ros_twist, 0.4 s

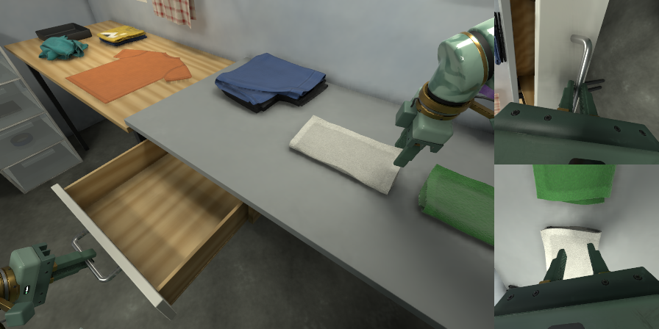R 649 -135 913, 17 -1 -98, -98 1 -17, 40. L 257 428 739, 75 -23 -62, -59 17 -79, 12. Base. Head 22 46. Camera 199 31 1245, 64 26 -72, 38 -93 0

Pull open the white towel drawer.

right_twist: {linear: {x: 0.000, y: 0.000, z: 0.000}, angular: {x: 0.00, y: 0.00, z: 0.00}}
right_gripper: {position: 0.040}
left_twist: {linear: {x: -0.016, y: 0.004, z: 0.000}, angular: {x: 0.00, y: 0.00, z: 0.00}}
left_gripper: {position: 0.000}
cmd_vel: {linear: {x: 0.000, y: 0.000}, angular: {z: 0.000}}
head: {pan: 0.00, tilt: 0.00}
